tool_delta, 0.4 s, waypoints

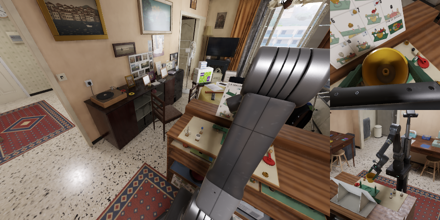R 498 450 553, 64 70 32, 44 0 -90, 103. Base. Camera 687, 0 57 82, 100 0 0

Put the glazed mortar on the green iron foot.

R475546546495500506481 B500500500
